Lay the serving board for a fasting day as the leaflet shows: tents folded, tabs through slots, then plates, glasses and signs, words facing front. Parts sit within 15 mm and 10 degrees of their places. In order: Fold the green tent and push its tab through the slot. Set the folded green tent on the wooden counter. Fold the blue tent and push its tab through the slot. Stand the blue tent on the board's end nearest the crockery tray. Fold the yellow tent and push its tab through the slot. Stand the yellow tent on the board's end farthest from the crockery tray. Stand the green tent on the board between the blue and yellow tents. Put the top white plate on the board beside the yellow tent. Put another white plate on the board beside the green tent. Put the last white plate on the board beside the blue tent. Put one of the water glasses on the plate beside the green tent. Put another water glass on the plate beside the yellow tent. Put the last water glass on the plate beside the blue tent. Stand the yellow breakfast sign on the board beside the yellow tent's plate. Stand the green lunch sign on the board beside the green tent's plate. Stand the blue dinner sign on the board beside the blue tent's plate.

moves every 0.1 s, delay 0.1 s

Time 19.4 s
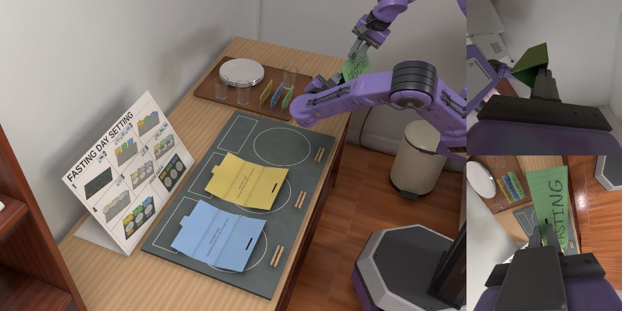C543 R597687562471594516577533446014e679640604 L583695548556503583429452551000e600641458

hold
hold
L499500498
L496500494
L492500487
L486499479
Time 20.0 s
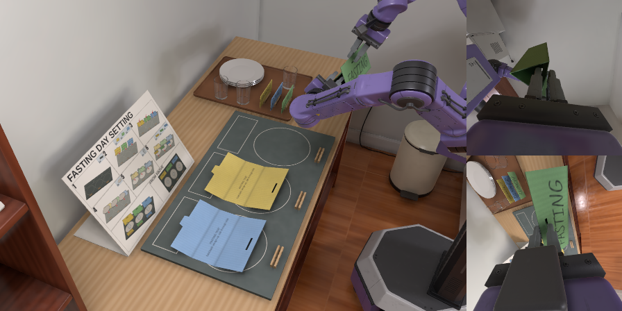C543 R596687562471594516577533446014e679640604 L583695547556503583429452551014e600641458

R500502501 L480497470e500506485
R499506503 L475494462e501507481
R498516509500499500500 L470490455e502509477
R496528515501497500500 L467486449e502512473
R493541522501496500500 L464483446e501515472
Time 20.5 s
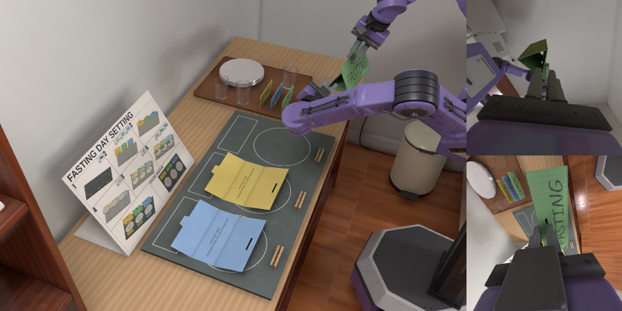C543 R596688562471594516577533446014e679641605 L576694538556503583429452550014e600643452

R491551526501495500500 L464482445e500517472
R490558530501495500500 L468485451e499517477
R490562532501494500500 L476488462
R491564533501494500500 L485492476
R491564533501494501500 L492495488
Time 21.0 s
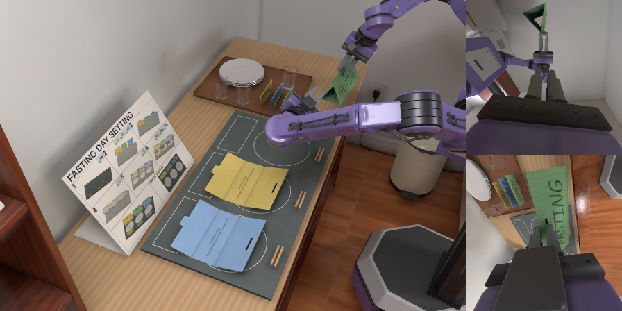C543 R593708573470594516580534451014e677650613 L561688516556503583429451550014e600649442

R491564534501494501500
R490564533501494501500
R491562532501495500500
R491559528501495500500
R493553523501496500500
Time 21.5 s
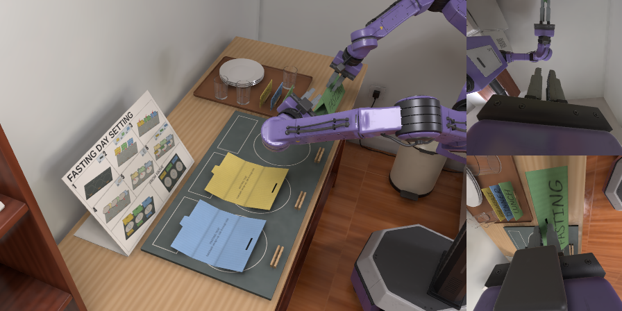C543 R589734586468594515584535459014e676663621 L559687513556503583429452551014e600650440

R495546516
R498536510501498501500
R499526505
R500517502
R500510501
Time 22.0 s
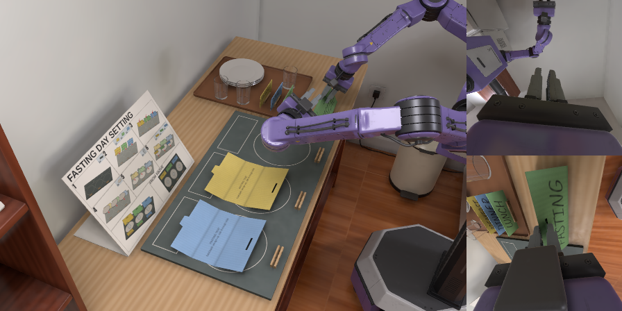C543 R587752593467593514586536462014e674672623 L559687513556503583429452551014e600650440

hold
hold
R500500500500500500518
hold
hold
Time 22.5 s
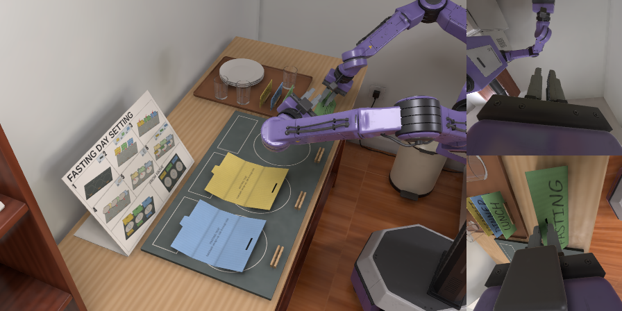C543 R587754593467593515585536463029e674673623 L559687513556503583429452551014e600650440

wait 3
R502497499
R503492499
R505483498
R507474497
R508467496
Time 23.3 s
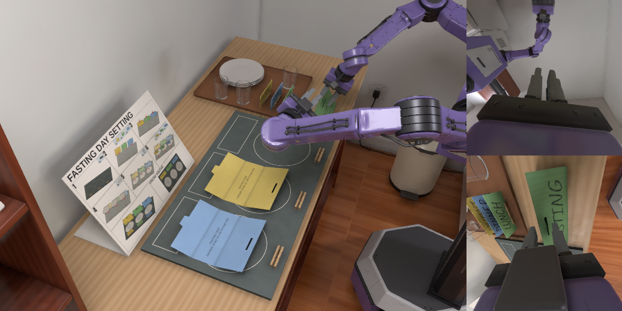C543 R587753593467593515585536463032e674672624 L559687513556503583429452551014e600650440

R508464497
R506468498
R503475499
hold
R501493500
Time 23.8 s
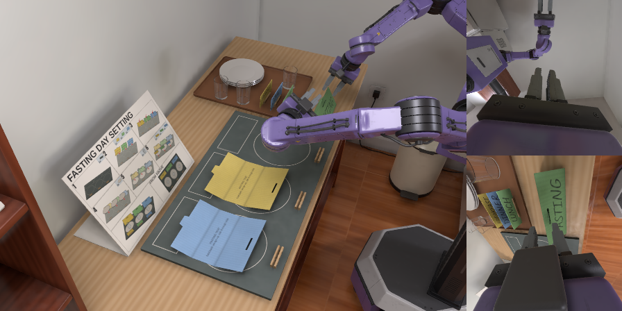C543 R590740591467593515585536463032e678665624 L559687513556503583429452551014e600650440

hold
hold
hold
R500500500
B500500504
B500500512
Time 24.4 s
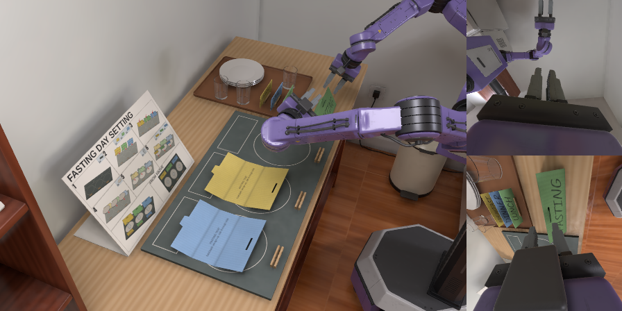C543 R590738591467593515585536463032e678664624 L559687513556503583429452551014e600650440

B500500522
L500500498 B500500530
B500500538
R499500499 B500500546
B500500554
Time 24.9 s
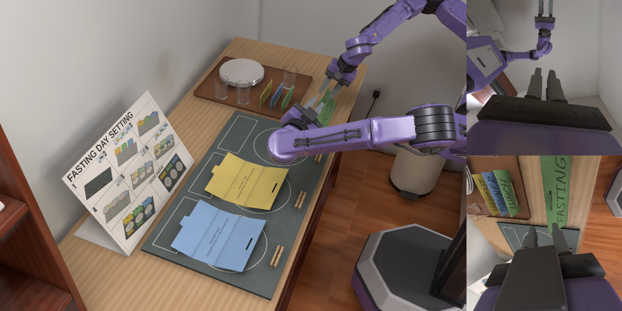C543 R585738584466593512588536468032e669664622 L560687503551503586425452546014e606650432

R500500499 L501500499 B500500561
B500500567
R501499498 L501500498 B500500572
R500499499 B500500577
B500500580
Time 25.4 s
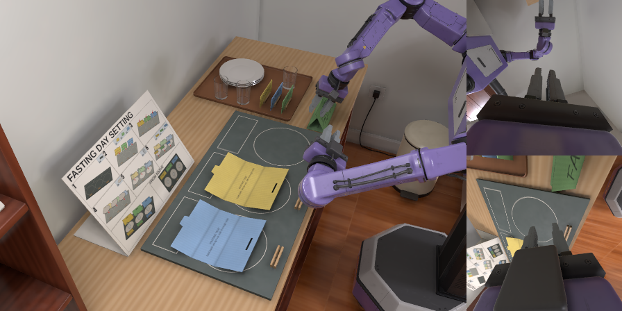C543 R571738554464593504593536490032e646664611 L566687469529503596417452527014e627650412

B500500583
B500500585
R501500500 B500500587
B500500587
B500500586
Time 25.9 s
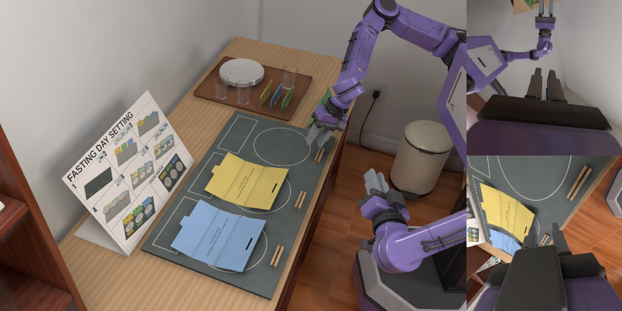C543 R565738512465593493592536518032e619664590 L585687430499503600412452501014e660651394

B500500584
B500500581
B500500578
B500500573
B500500568
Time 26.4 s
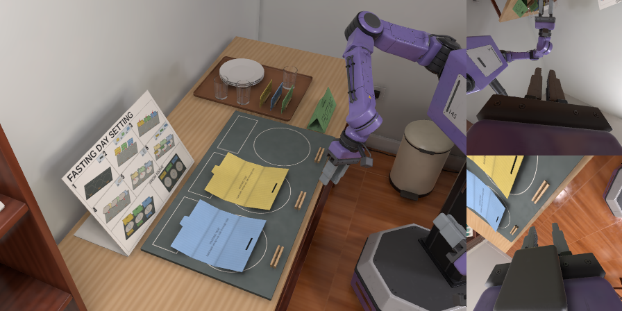C543 R571738472468593483582536544032e599664561 L614687399470503595416452475014e697651387

B500500561
B500500555
L499499501 B500500548
R499500501 B500500540
B500500531
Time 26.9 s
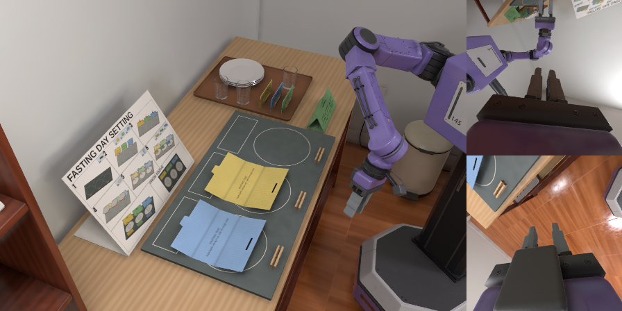C543 R582738446472593477572536560032e591664538 L639687384451503587423452459014e724651388

L499500501 B500500523
R499500501 L498500501 B500500514
R499500502 L498500502 B501500506
B507500501
B518500500
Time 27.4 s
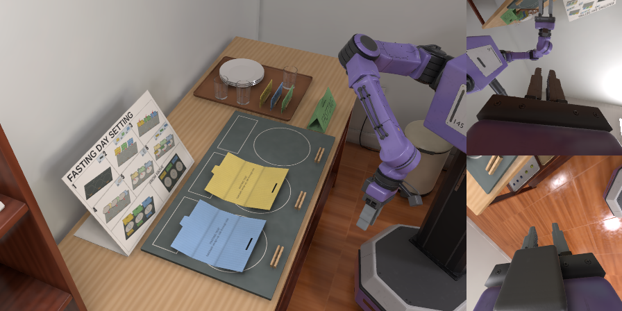C543 R588738436474593475566536566032e589664530 L650687378444503582427452452014e733651390

B530500499
B542500500
B551500500
B559500501
B564500500
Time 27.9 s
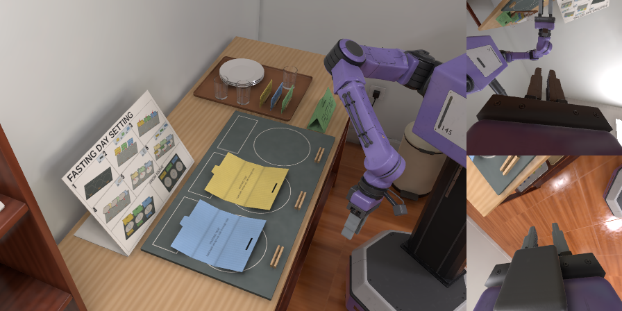C543 R574738427474593474566536566032e575664521 L636686369443503582427451452014e719650381

B568500501
B568500501
B567500501
B562500501
B556500501
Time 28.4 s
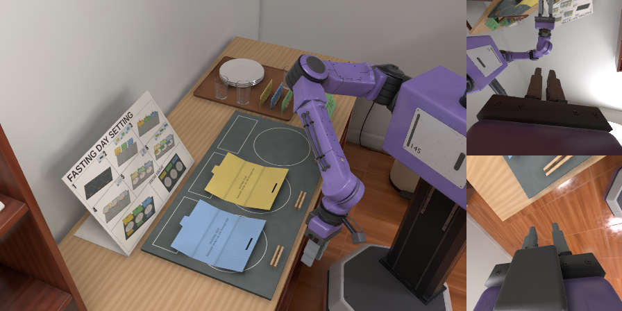C543 R546738407475593475566536566032e547664501 L608687350443503582427452452014e691650362

B547500501
B537500500
B525500500
B512500500
B503500496
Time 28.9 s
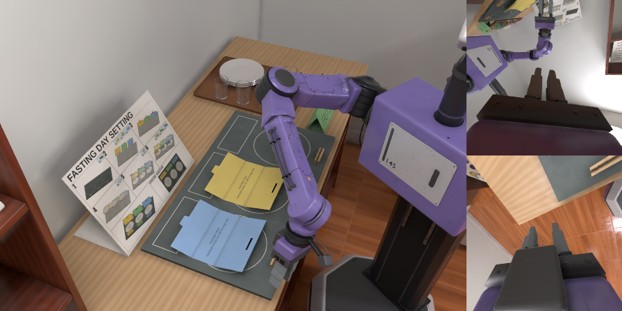C543 R528738394475593475566536566032e528664488 L590687337443503582427452451014e672650349

L503498502 B499500486
B499500473
L497500500 B500500461
R497501501 B500500449
L497500501 B500500439
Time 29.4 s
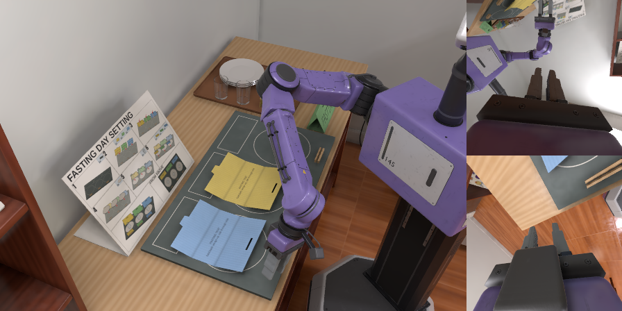C543 R522738402473593476570536562032e529664495 L581686340449503586424451456014e663651347

R499499502 B500500431
R500499502 L500499503 B500500426
B500500422
B500500420
R500500501 B500500419
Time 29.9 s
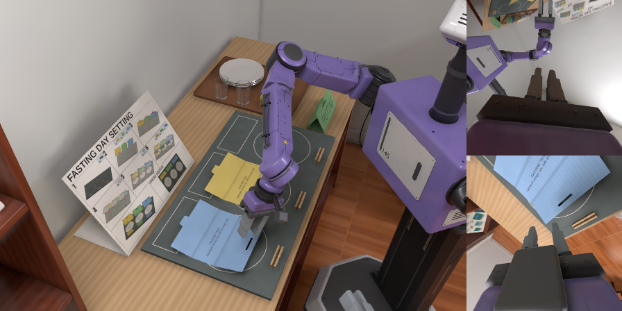C543 R509738433468593484583536543032e539664522 L550687360471503596416452476014e632650345

R501500501500501500500 B500500421
R501499501 B500500426
B500500433
R500500499500500500500 B500500441
B500500451
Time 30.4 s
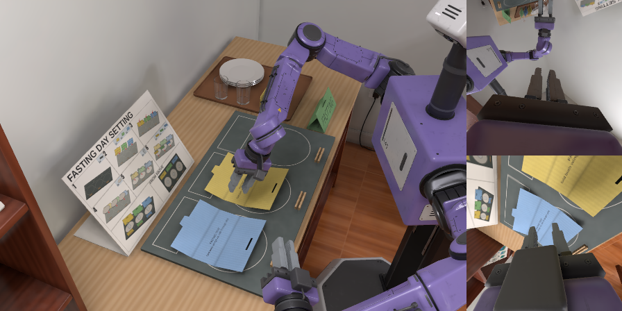C543 R503738471465593493592536518032e557664548 L523687389499503600413452500014e598650352

L501500499 B500500462
L501499498 B500500474
R501499499 B500500487
R500499498 L501500497
hold
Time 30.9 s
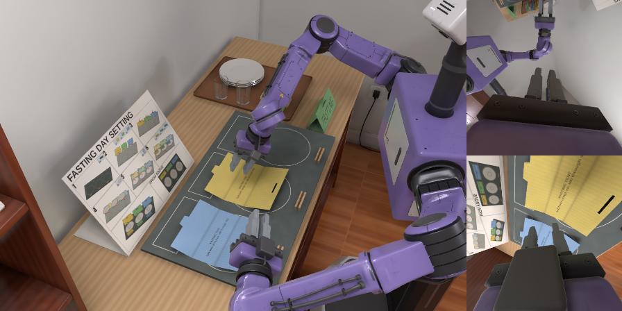C543 R504738488464593497593536507032e567664558 L514686404511503599413452511014e584650359

hold
hold
hold
hold
R501501499501501500500
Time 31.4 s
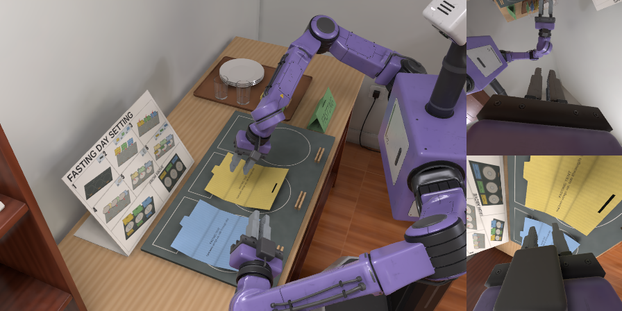C543 R504738488464593497593536507032e567664558 L514687404511503599413452511014e584651358

R503506495503503501500
R507515488507507502500e491507479
R512524479510511504500e486513465
R518529469513515508500e483520451
R524531459513518514500e484524437
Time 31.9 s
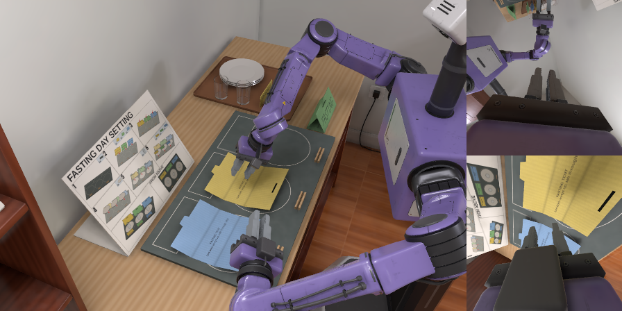C543 R506742485463593505593537503032e564666553 L514687404511503599413452511014e584651358

R530528449510520520500e488527430
R536524442504520524500e494528426
R539517439499519526500e500530428
R540512442494516525500e505527437
R536507451492512522500e507523450
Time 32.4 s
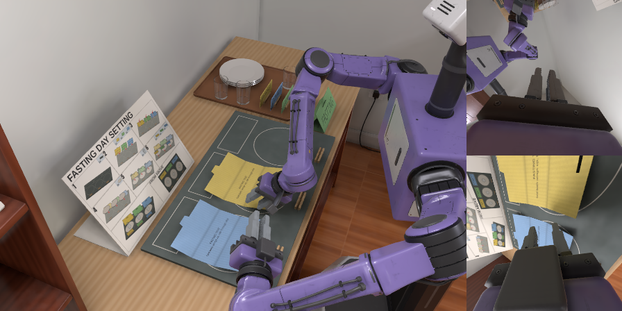C543 R517752465447580528580558486032e560676527 L514687403511503599413452511014e584651358

R528504465493508516500
R517501480495504509500
hold
hold
hold
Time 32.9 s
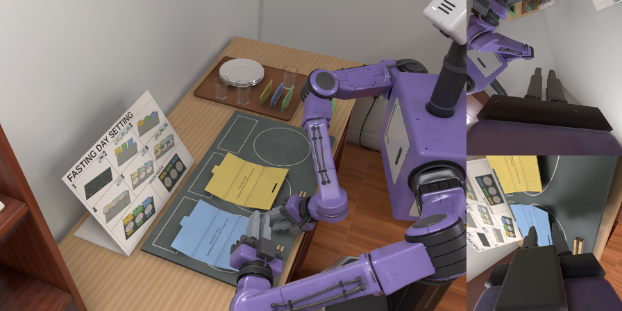C543 R527754452434570529564572472032e562682512 L514687403511503599413452511014e584650358

hold
hold
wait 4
R498504501500500500494
R496509502
R491517505500501500500
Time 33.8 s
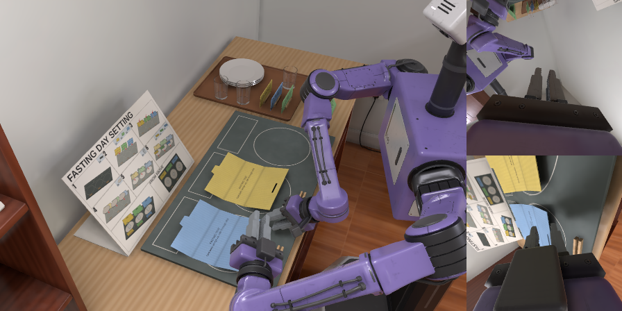C543 R527755452434570529564572472026e562682512 L514687403511503599413452511014e584650358

R486523507
R482522509
R481516509
R481505508
R484495507
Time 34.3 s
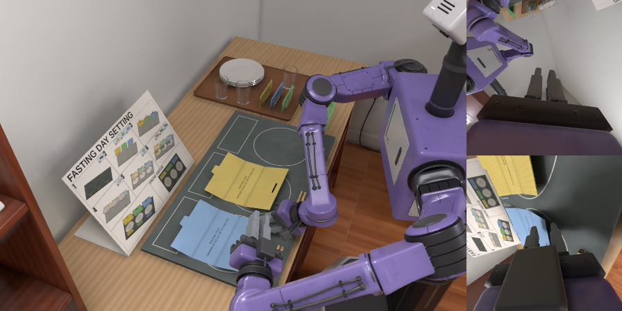C543 R522762454435570530564572472026e561687513 L514687403511503599413452511014e584650358

R486487506
R489482505
R492483504
R494487503
R496492502
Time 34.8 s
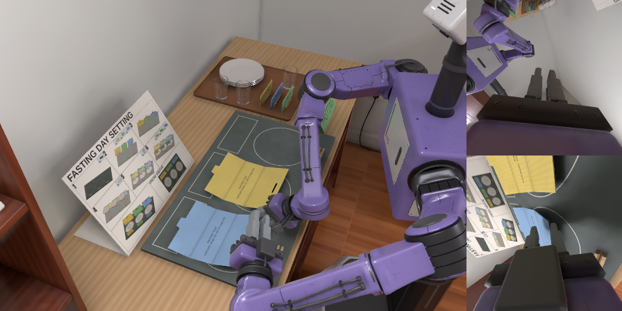C543 R516758456435570529564572472026e560685517 L514687403511503599413452511014e584650358

hold
hold
hold
R500499500500500500474
hold
hold
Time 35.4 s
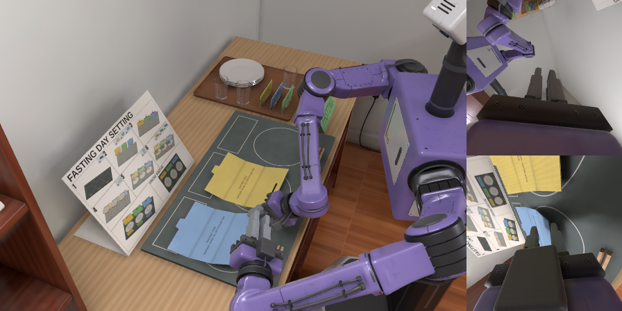C543 R515756457435570529564572472026e560684517 L514687403511503599413452511014e584650358

hold
R500501500500500500500
hold
hold
R502497500 L500503502500500496526
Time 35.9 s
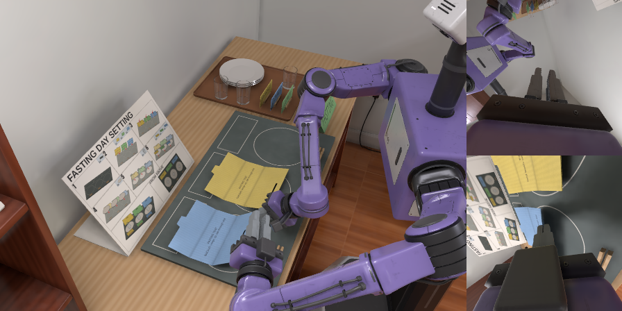C543 R515755457434569530563572472001e560684517 L514687403511503599413452511014e584650358

R503491499 L499506504499500491500
R506479498 L499513509498500482500
R508468498499500498500 L498520514498500474500
R510457501499499496500 L498528519497499463500
R511449505498497492500 L497534522496499455500e479504513
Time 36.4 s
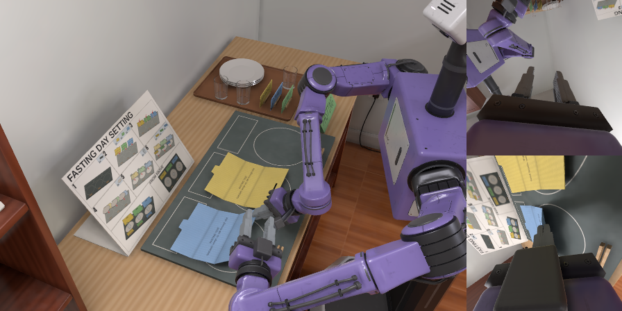C543 R517750456434569529563572472000e560680517 L514690406511503599407466512040e582651359

R510443513497495487500 L497538525495499450500e476505515
R509441520495494482500 L497540527495499448500e474507517
R508439527494492478500 L496540527495499447500e474510516
R508438530493491475500 L496540527495499446500e474513515
R508437532493491473500 L496540526495499446500e474515515
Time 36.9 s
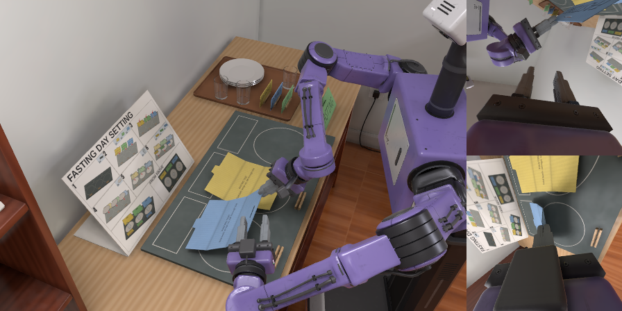C543 R521729461446581522577558473000e561669531 L513704415512502599406531511040e573653365

R508436532493490473500 L496540526495499446500e474516516
R508436533493490472500 L497540526495499447500e475518516
R509436533493490473500 L497539526495499448500e476519516
R508440531493491475500 L497536524496499453500e479519515
R508446527494492478500 L497531520496499459500
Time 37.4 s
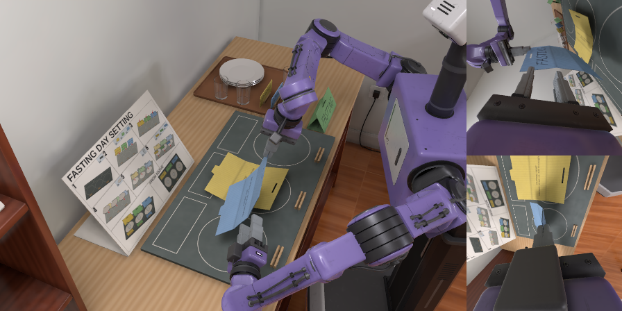C543 R524704474477597507595524481000e565660548 L511720426512500599451587506040e563660371

R506459520496494483500 L498523514497499470500
R504472513497496488500 L499516509498500479500
R502484507499498493500 L499509505499500488500
R501492504499499496500
hold
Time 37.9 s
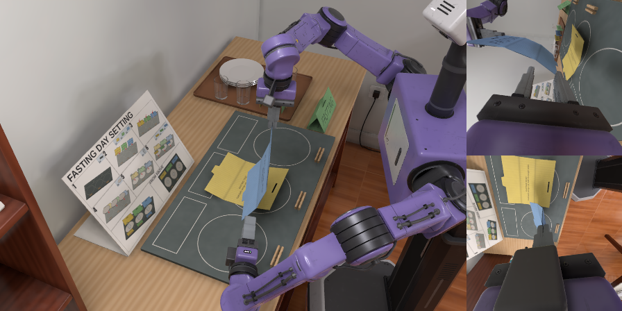C543 R527689481498600500599502488000e569654551 L511729431512500599490599501040e558666375

R500499501500500499500 L500500501
R500499501
hold
hold
hold
L501500502499500494500
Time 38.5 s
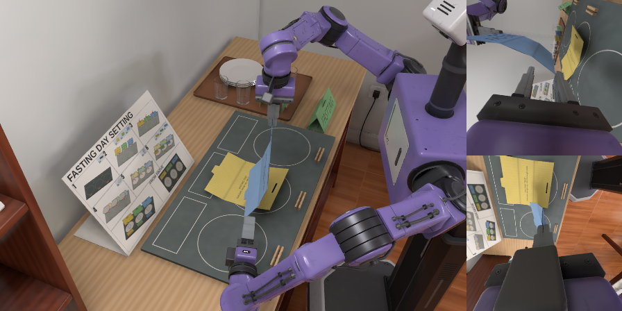C543 R527687482500600500599500488000e570654551 L510730432512500599493600501040e558666375

L501500504498499486500
L502500507496499472500
L502500510495499460500e498494507
L503501513494499450500e497493509
L503501516493499445500e496493511
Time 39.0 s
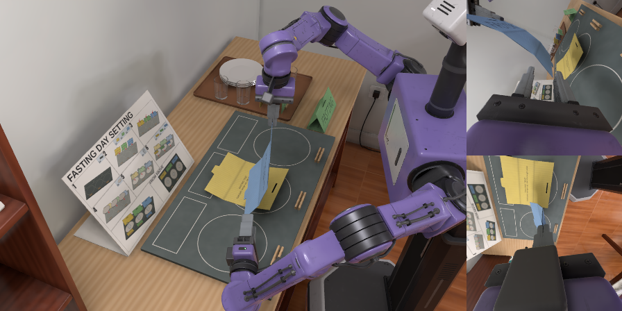C543 R527687482500600500599500488000e570654551 L511730434511501599524597497040e558665375

L503501518493499448500e497493510
L503501519494499454500e497494510
L503500520496499465500e497494510
L503500520497499475500
L503500517498500484500
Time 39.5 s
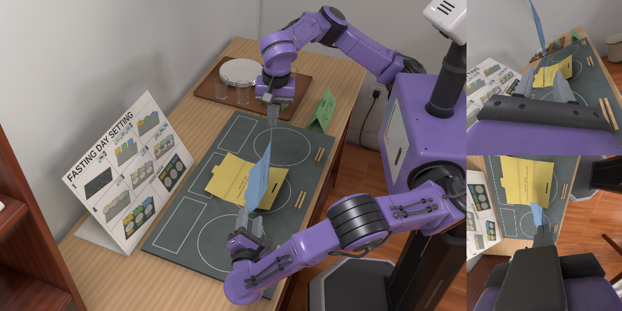C543 R527687482500600500599500488000e570654551 L512730441511503599577563490040e557662380

L502500513499500490500
hold
L500500504500500498460
hold
hold
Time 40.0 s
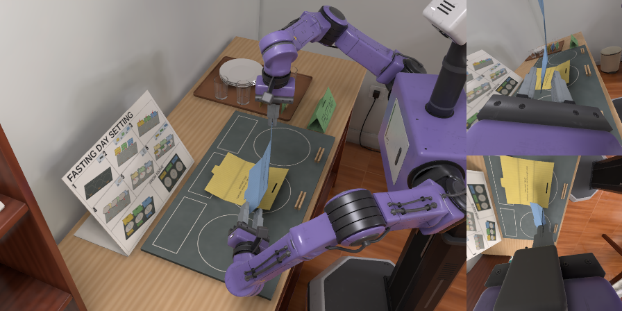C543 R527688482500600500599500488000e569653551 L513730445511503599584554489032e556661382

hold
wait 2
L499499500500500503500
L496498500500500508500
L492495501501500517500
L488492502502500527500
